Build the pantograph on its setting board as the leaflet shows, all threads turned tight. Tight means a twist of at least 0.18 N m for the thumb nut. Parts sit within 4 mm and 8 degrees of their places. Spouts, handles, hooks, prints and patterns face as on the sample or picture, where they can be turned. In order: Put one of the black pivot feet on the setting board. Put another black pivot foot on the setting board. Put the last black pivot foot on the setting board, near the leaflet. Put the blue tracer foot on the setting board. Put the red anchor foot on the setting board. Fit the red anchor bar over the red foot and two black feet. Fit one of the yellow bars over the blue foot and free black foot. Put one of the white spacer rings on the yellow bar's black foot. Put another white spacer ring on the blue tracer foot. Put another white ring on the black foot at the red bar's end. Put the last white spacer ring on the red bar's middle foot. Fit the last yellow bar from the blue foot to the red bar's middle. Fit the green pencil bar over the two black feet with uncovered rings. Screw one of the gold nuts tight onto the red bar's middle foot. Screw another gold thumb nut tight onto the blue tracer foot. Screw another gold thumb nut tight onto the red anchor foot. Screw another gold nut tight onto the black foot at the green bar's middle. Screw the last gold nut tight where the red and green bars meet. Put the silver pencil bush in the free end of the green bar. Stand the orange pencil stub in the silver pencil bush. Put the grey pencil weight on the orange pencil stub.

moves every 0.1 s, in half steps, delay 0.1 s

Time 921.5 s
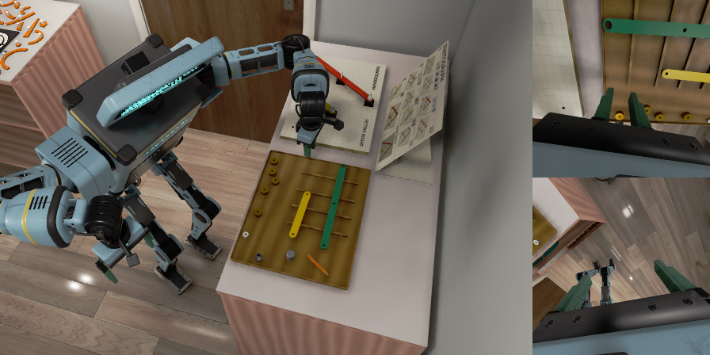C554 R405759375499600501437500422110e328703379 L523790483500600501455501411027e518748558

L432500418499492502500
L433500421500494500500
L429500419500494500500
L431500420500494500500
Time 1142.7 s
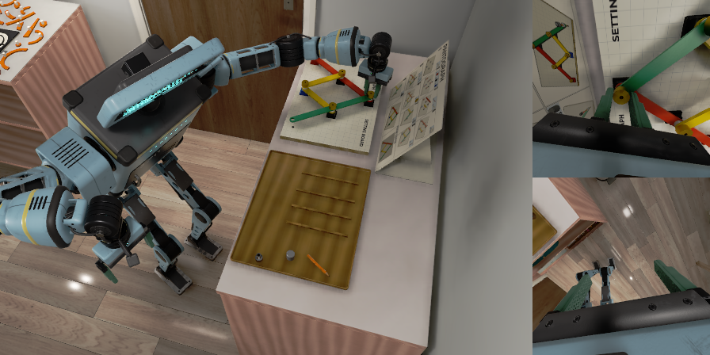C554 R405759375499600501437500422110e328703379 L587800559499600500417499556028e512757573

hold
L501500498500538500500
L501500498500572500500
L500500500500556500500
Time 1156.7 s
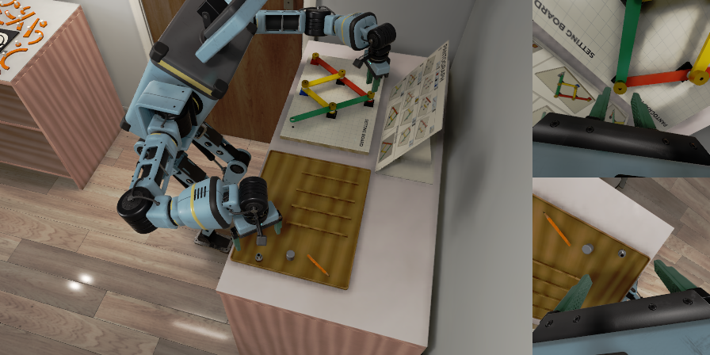C554 R482784402499600500409499459110e409749407 L586790559499600500473500596037e540758616

R501518496476510491474
R501526498470512489500
R501528498470512489476
R500528500470512489500
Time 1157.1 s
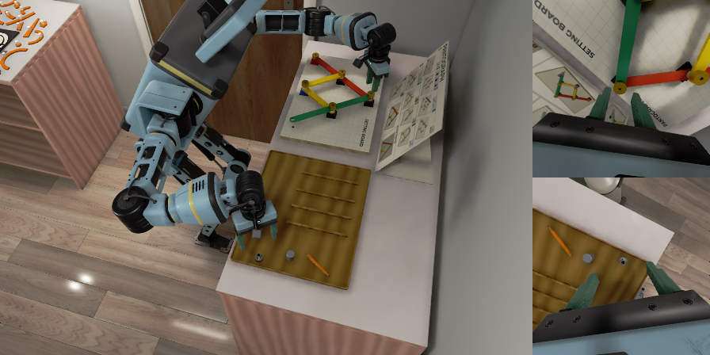C554 R482788401504598482406498466077e405749407 L586790560499600500473500596037e540758616

R500528500468512489486
R500530500467512490500
R500530500467512490487
R500530500469512493500
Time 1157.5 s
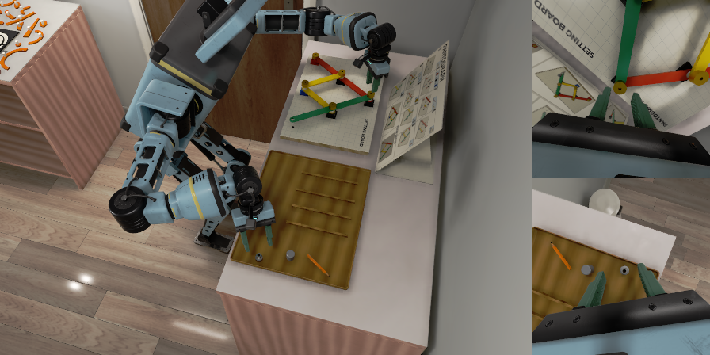C554 R482794401509591458403498475049e402749408 L586790560499600500473500596037e540758616

R499528502470510494492
R501524503474508495500
R500516500480508495500
R500510500488504498500
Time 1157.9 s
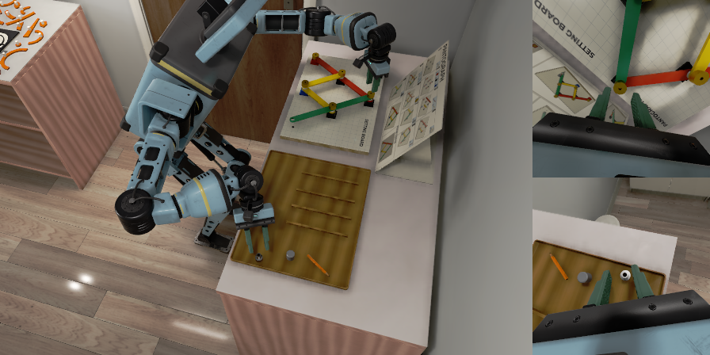C554 R482800401509579440402498483036e405751407 L586790560499600500473500596037e540758616

R500506500494502500500
hold
hold
hold
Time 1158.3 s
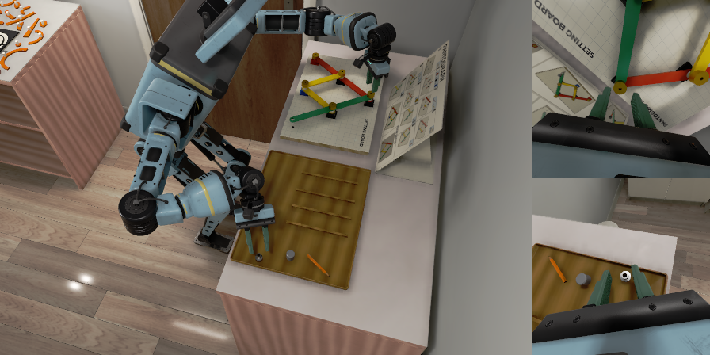C554 R482801401508577436401498485036e406752407 L586790559499600500473500596037e540758616

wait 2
R496520499
R493540495
R493548495
R498544499
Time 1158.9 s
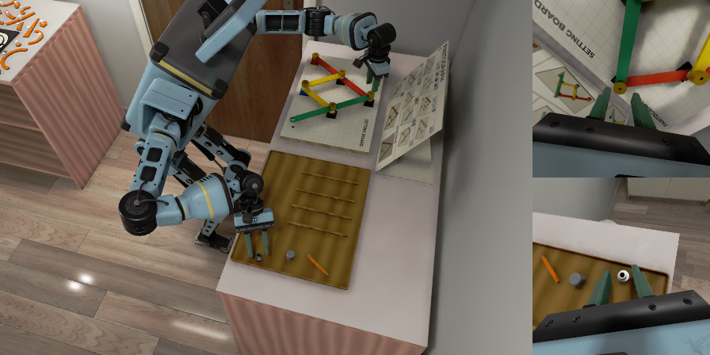C554 R481807401508577436401498485036e406753407 L586790559499600500473500596037e540758616

R499530502
R500516500
R500506500
hold
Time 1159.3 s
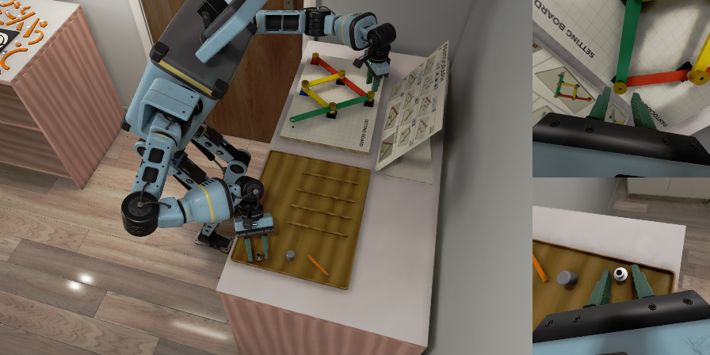C554 R481812401508577436401498485036e407754407 L586790560499600500473500596037e540758616

hold
R500500500498500499482
hold
hold
hold
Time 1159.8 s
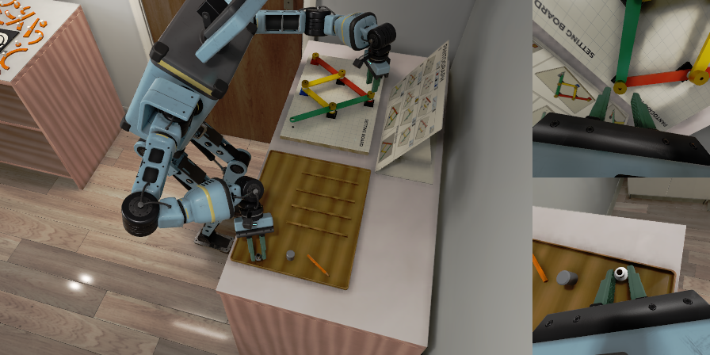C554 R481812401509576436401498485021e407754407 L586790560499600500473500596037e540758616

hold
R500500500500500500495
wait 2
R500478500502500501504
R500456500504500499500
R497462501516502502500
R497484503530506504500
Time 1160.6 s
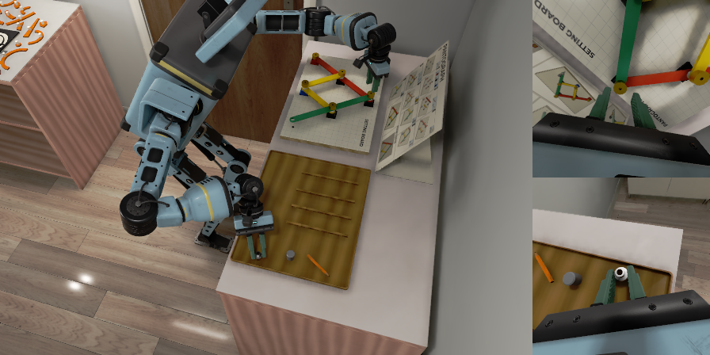C554 R481808401509577437401499485021e405753407 L586790559499600500473500596037e540758616

R496496505537506505500
R494498506537506505500
R491498507537506505500
R491500507537506505500
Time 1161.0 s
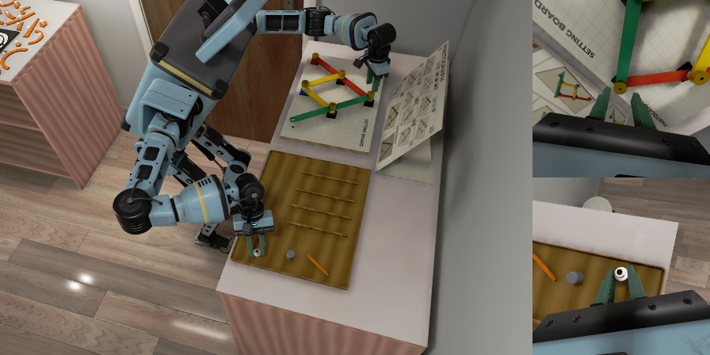C554 R480805402504590458401499488021e403751408 L586790559499600500473500596037e540758616

R493500508537506503500
R493500508537508503500
R491500507537508503500
R491502507537506503500
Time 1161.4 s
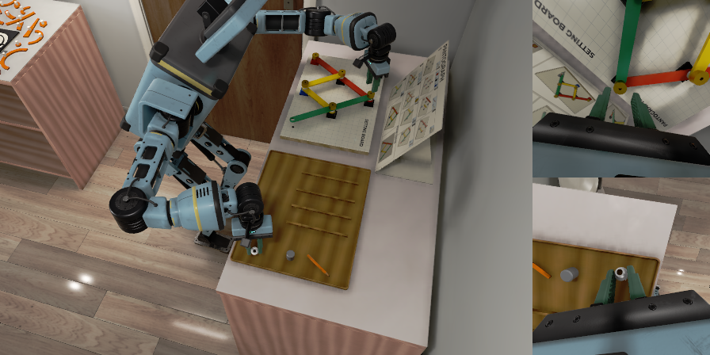C554 R478805404499599484400498493021e402750408 L586790559499600500473500596037e540758616

R492504510537506503500
R492506510536506500500
R493508508536506500500
R494508506536506500500
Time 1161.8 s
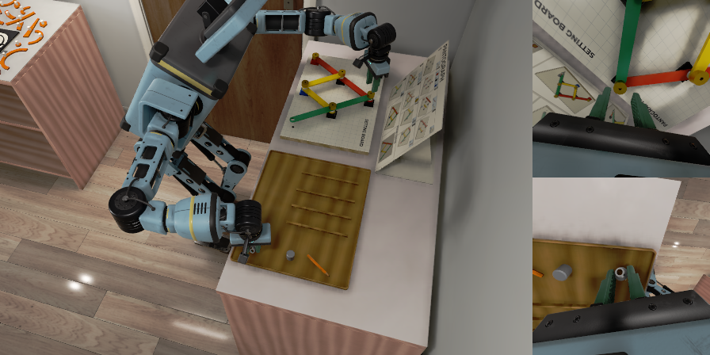C554 R477806406498599512400498497021e401750408 L586790559499600500473500596037e540758616

R494510506536506500500
R494510504536506500500
R496510505537506498500
R499512504537506498500
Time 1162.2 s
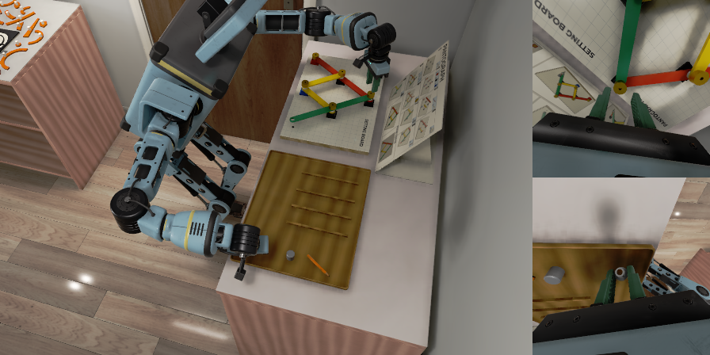C554 R475808407499592539400498502021e402751408 L586790559499600500473500596037e540758616

R499514504537506498500
R497514503537506498500
R497510501535506498500
R499510502530506498500
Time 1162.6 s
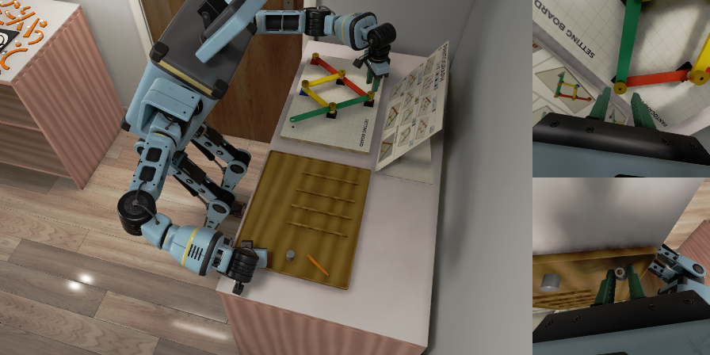C554 R475811408503577563400499506021e406753407 L586790559499600500473500596037e540758616

R499508502522504499500
R499504502513502498500
hold
hold
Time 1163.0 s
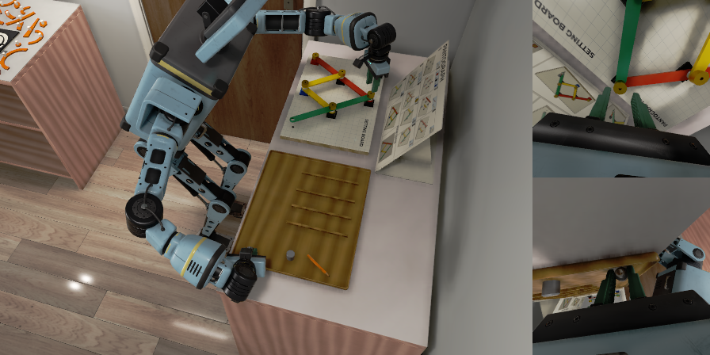C554 R475812408506565576400499509021e409756407 L586790559499600500473500596037e540758616

R500502500499500502514
hold
hold
hold
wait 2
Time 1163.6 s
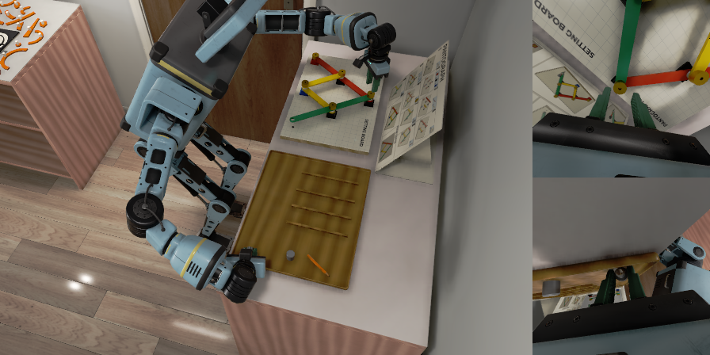C554 R475812408506564576400499509022e409756407 L586790560499600500473500596037e540758616

hold
hold
R500502500497500501500
R500500500485500501500
R499496502471500503500
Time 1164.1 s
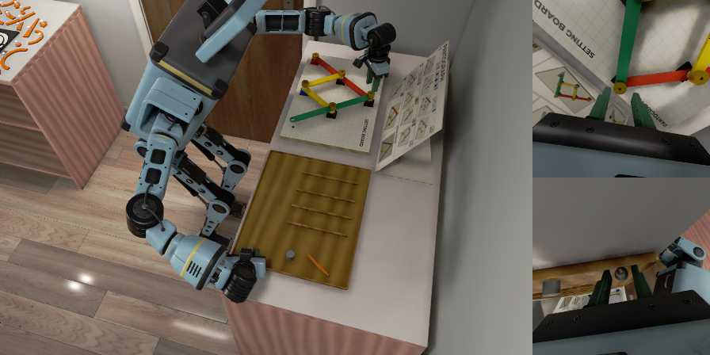C554 R475812408506565576400499510035e409756407 L586790560499600500473500596037e540758616

R499492502464500504500
R500492500462500506500
R502496501460500505500
R502498501461500503500
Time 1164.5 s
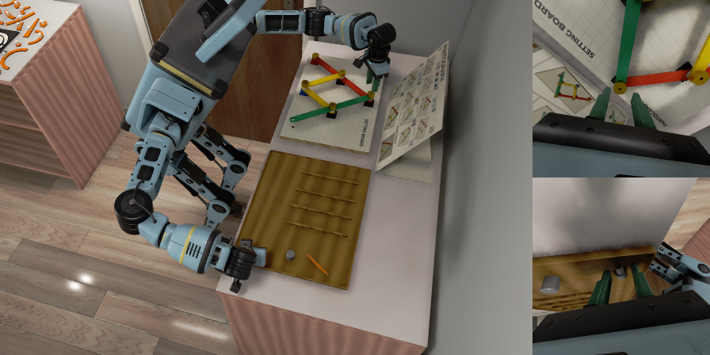C554 R475811408504583555400498510035e403752408 L586790560499600500473500596037e540758616

R500500500463500504500
R500500500463500504500
R500500500462498506500
R500498500460500505500
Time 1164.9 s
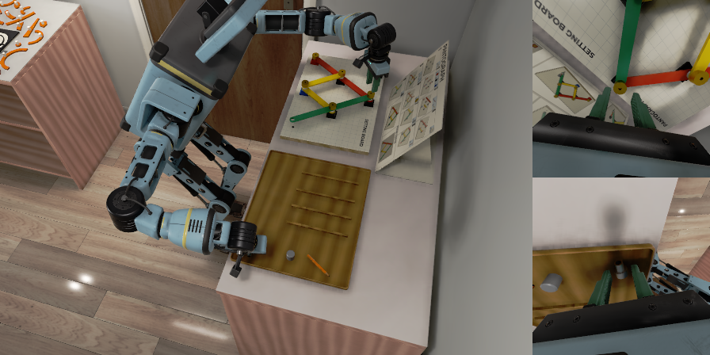C554 R475811408501596529400498510035e399750408 L586790559499600500473500596037e540758616

R500500500461500503500
R500500500463500504500
R502500501463500504500
R502500501463500504500
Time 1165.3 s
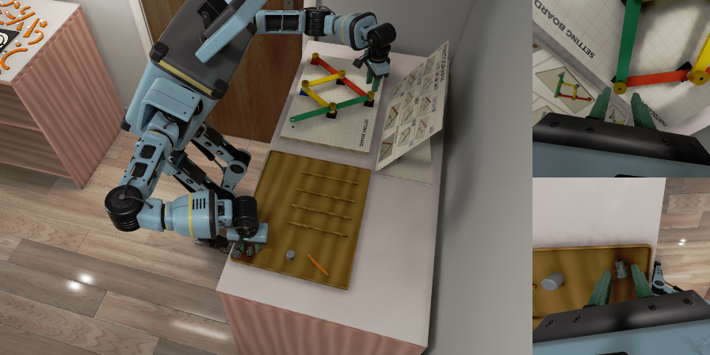C554 R475810408498600500401498510035e399749409 L586790560499600500473500596037e540758616

R500500500462500506500
R500500500462500506500
R500500500461500503500
R500500500463500504500
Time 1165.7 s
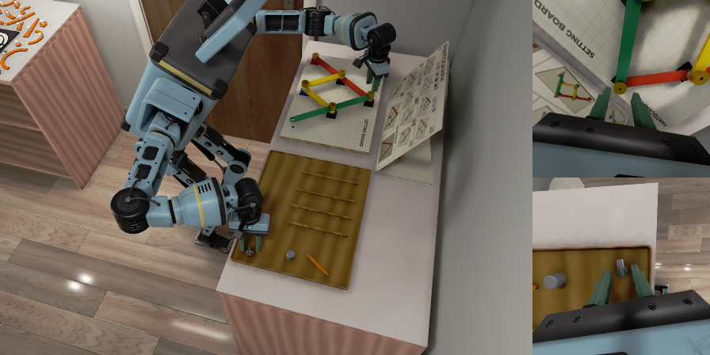C554 R475810408495595471401498510035e402751408 L586790560499600500473500596037e540758616

R500500500462500506500
R500500500463500504500
R500500500467500503500
R500500500473500503500
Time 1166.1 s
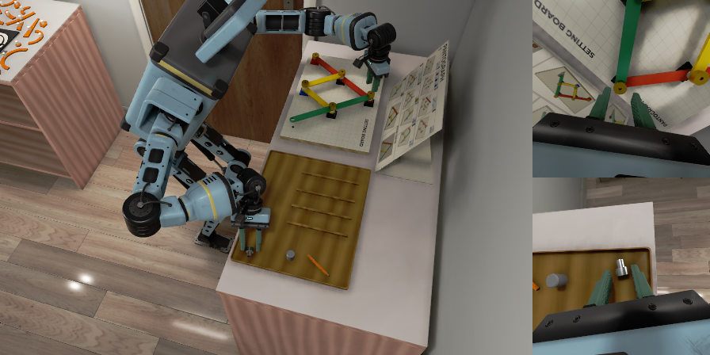C554 R475810408493583445401499511035e408754407 L586790559499600500473500596037e540758616

R500500500482500502500
R500500500490500503500
hold
hold
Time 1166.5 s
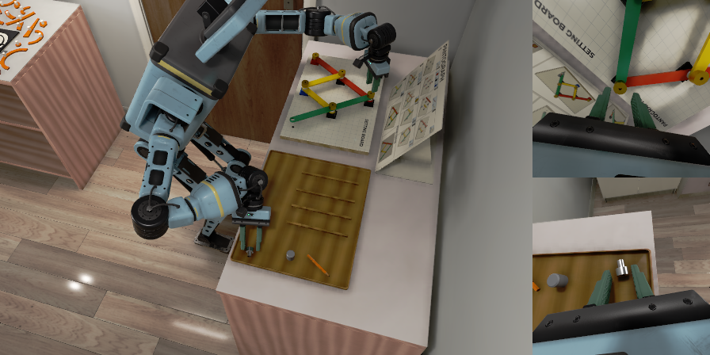C554 R475810408492576436401498511035e412758407 L586790559499600500473500596037e540758616

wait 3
R496506499500504500500
R494510498500506500500
R497508497
R499506497500502500500
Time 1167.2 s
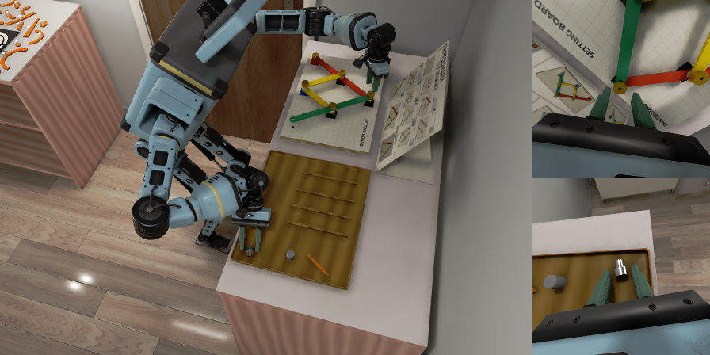C554 R474811408490576436401498513035e413758407 L586790560499600500473500596037e540758616

R500504500
hold
hold
R500500500500500500482
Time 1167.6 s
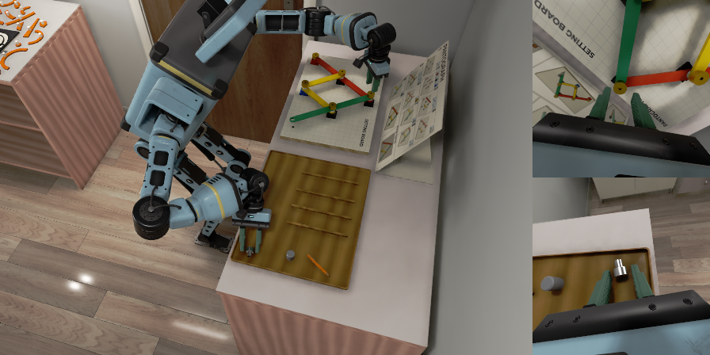C554 R474812408490576436401498514035e413758407 L586790560499600500473500596037e540758616

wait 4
R500500500500500500495
hold
hold
R500474500501500498504 L500504500500500500493
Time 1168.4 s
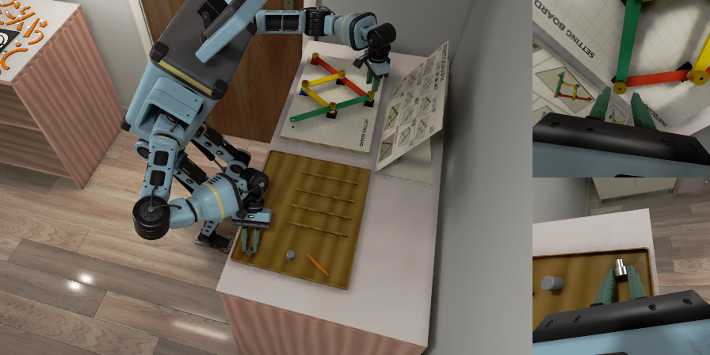C554 R474812408490576436401498514021e413758407 L586790559499600500473500596037e540758616

R501446504504500499500 L500510500e501496504
R506428524516498497500 L502512501500500500493e501494504
R517426548527496497500 L503510499e501492504
R525440573533494497500e527484497 L503510499500500500494e501492503
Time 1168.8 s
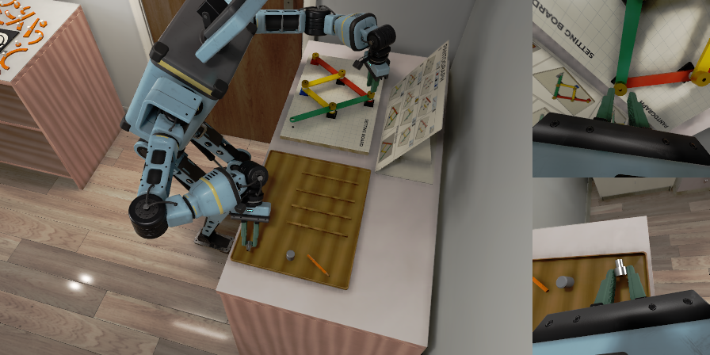C554 R475802410491580440401499513021e412755406 L587792559499600500473500596023e540758617

R530458587536494496500 L500512500e501494504
R532474594536494496500 L500512500500500500493e501494504
R533484599537494498500 L501510498e501494503
R533490597537494498500 L503508499
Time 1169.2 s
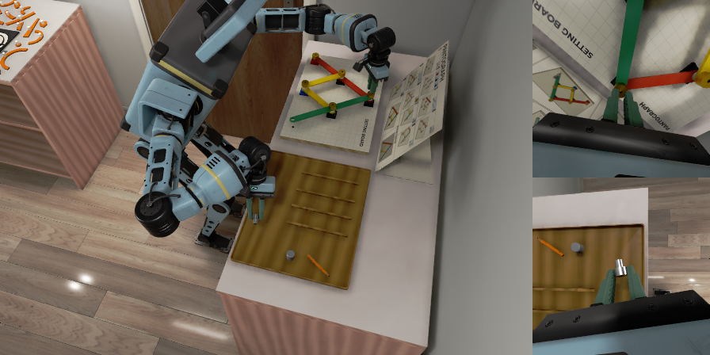C554 R481792428496593462400499508021e420753406 L587794559499600500473499596010e540756618

R533494597537494498500 L502510501
R533496597537496498500 L500512500
R535496598537496498500 L500510500
R535496598537494498500 L500510500500500500503
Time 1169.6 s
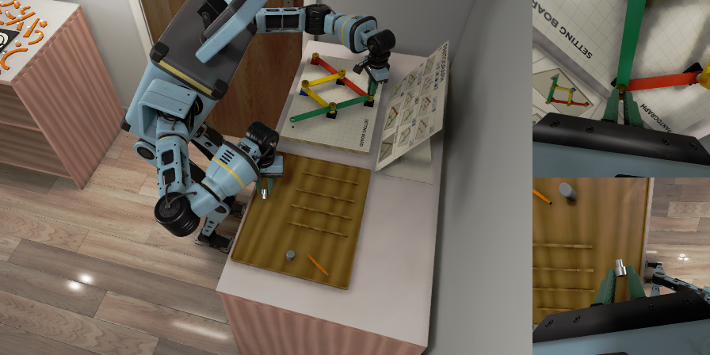C554 R488790449498599488400499504021e432756407 L587797559499600500473499596010e540757618

R533496597537494498500e547510510 L500510500
R533496597537494498500 L500512500
R534496595536494500500 L499514502502500501496
R534496595538494501500 L499516502
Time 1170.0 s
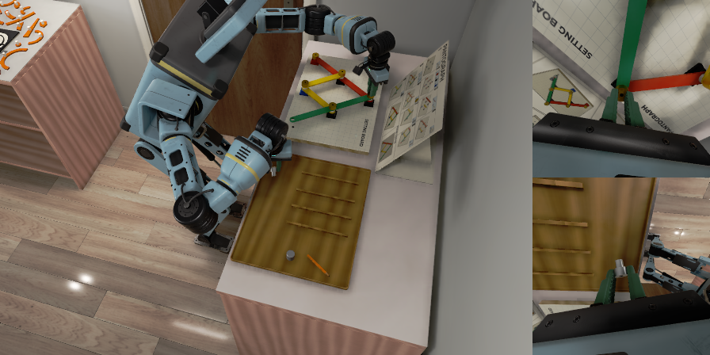C554 R495789470499599516400499499021e444758410 L587797559500600500473500596013e540757618

R535496593538494501500
R537498594536494500500
R536498596536494500500
R536500596537494503500
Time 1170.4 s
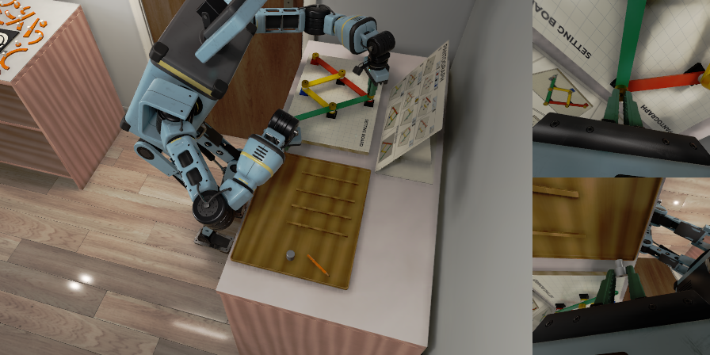C554 R502788491497591542400499494021e455765415 L587797559499600501473499596009e540757618

R535502591537494503500e541536534
R535506591535494502500
R533510586533496501500
R525518566527496503500
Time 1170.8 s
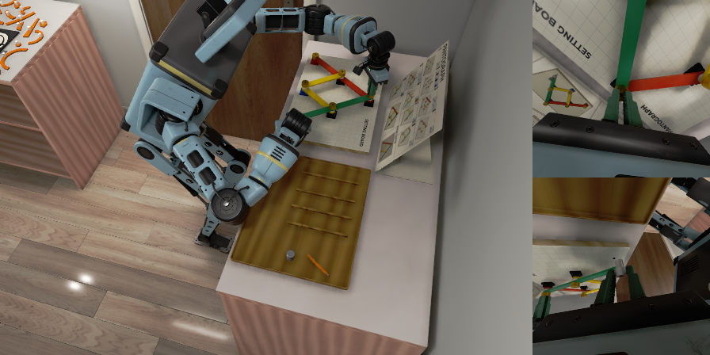C554 R510788512492576564401499489021e465773423 L587797559499600501473499596009e540757618

R517520540518498502500
R510514520510500501500
R504508506504500499500
hold
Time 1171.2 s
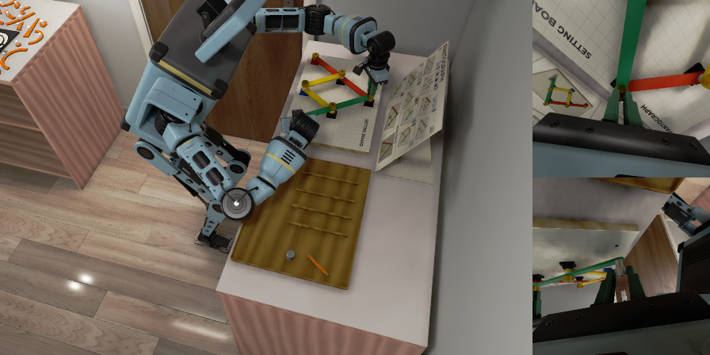C554 R513792522490565575401499487021e468780428 L587797559499600501473499596009e540757618

R501502498
hold
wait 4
R504502499
hold
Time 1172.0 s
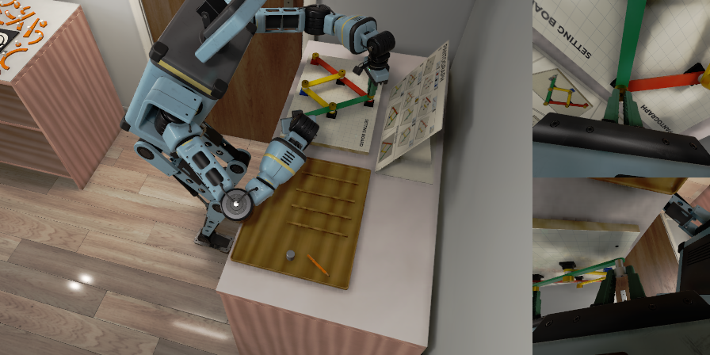C554 R513792522490565575401500487021e468781428 L587797559499600501473499596009e540757618

hold
hold
R500502519
R499504540
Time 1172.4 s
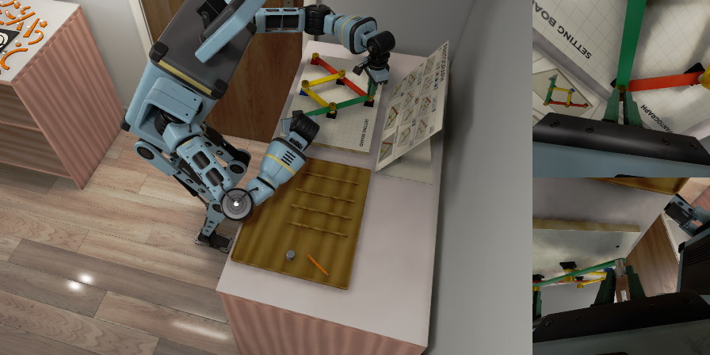C554 R514793523490565575401500487021e468781428 L587797559499600501473499596009e540757618

R500504549
R499504544
R500504530
R501502515502500501500
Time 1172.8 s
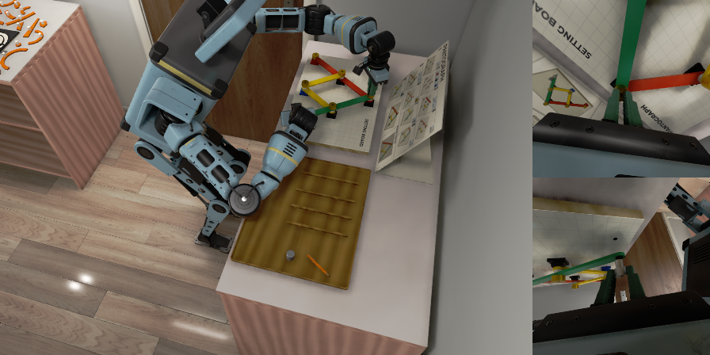C554 R513793532490565575401499487021e473782433 L587797559499600501473499596009e540757618

R502504505
R502506501
R502506501
R502506501
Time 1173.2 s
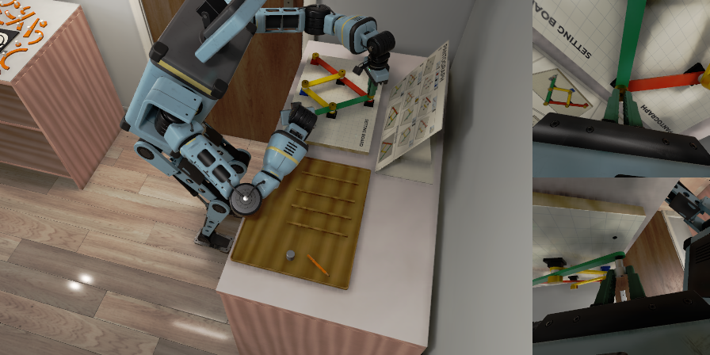C554 R513794534490565576401499487021e474783434 L587797559499600501473499596009e540757618

R500508500
R501512498
R503512499
R503512499
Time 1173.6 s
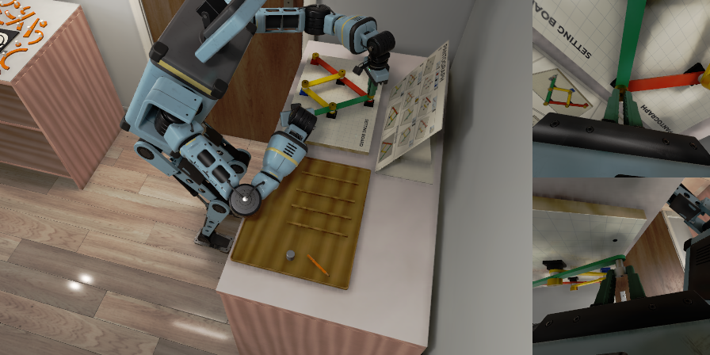C554 R513796534490564576401500487021e473784434 L587797559499600501473499596009e540757618

hold
hold
R503506499
R504500499
R504502499
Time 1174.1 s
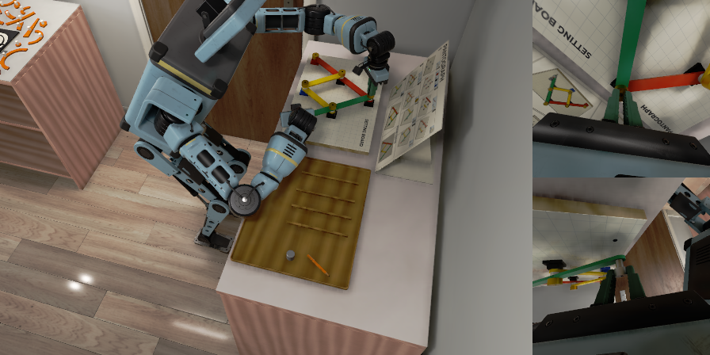C554 R513796534490564576401500487021e473784434 L587797559500600501473499596009e540757618

R503506499
R500508500
R500510500
hold
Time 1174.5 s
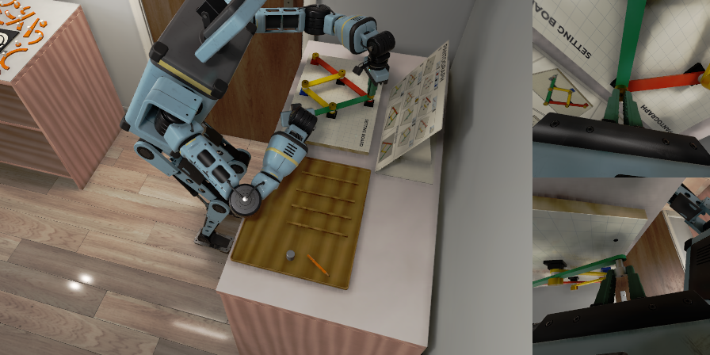C554 R513796534490564576401500487021e473784434 L587797559500600501473499596009e540757618

R500512500
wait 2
R500506500
R497500501
R497502501
R502506501
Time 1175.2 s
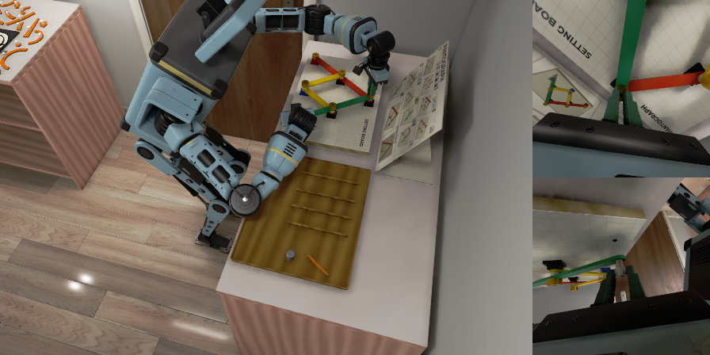C554 R512796534490565576401499487021e473784434 L587797559499600501473499596009e540757618

R502506501
R502506501
R503506499
R503508499
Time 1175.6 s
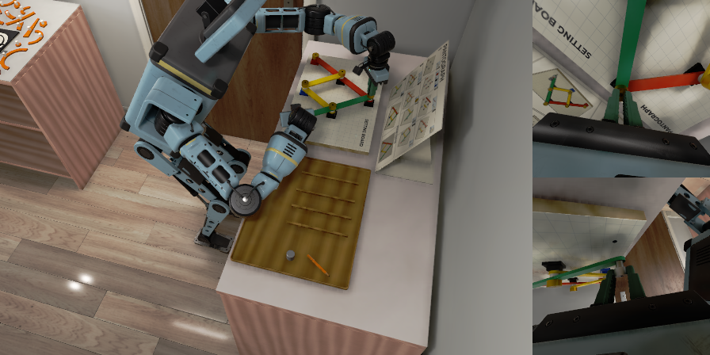C554 R512796534490564576401499487021e473784434 L587797559499600501473499596009e540757618

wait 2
R504504499
hold
R504504499498500499490
R503502499
R503500499498502499510
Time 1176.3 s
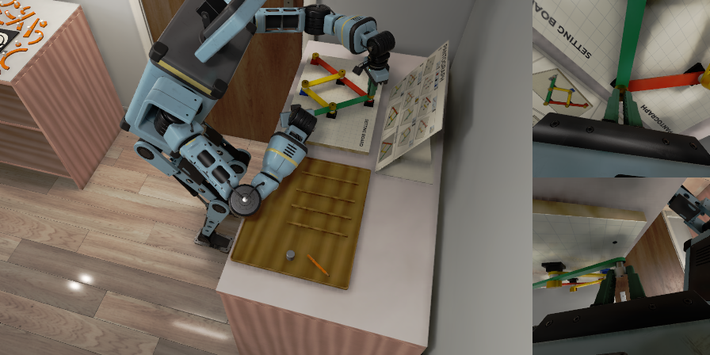C554 R512797534489564576401499487021e473784434 L587797559500600501473499596009e540757618

hold
R502500501500500500500
hold
hold
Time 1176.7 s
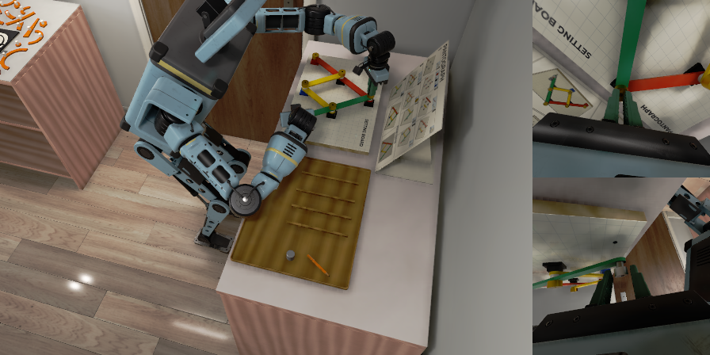C554 R513797534490565575401499487031e473784434 L587797559499600501473499596009e540757618

hold
R501478498
R501458498496500499496
R503464499482500498500
R502482501469500497492e541438510
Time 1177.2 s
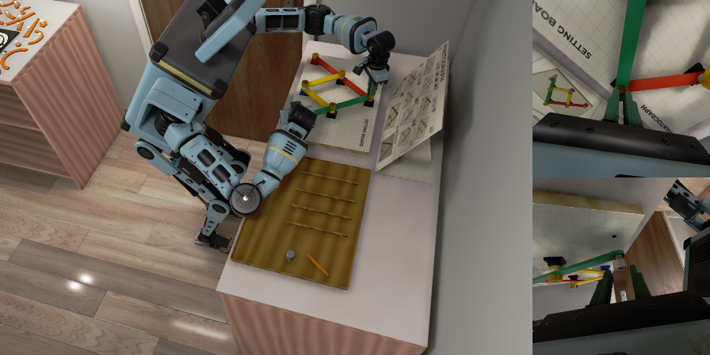C554 R513792533490566575401500487031e474782434 L587797559499600501473499596009e540757618

R501494498463500495500e543438517
R501498496462500495496
R501504496461500497500
R503506497461500497495
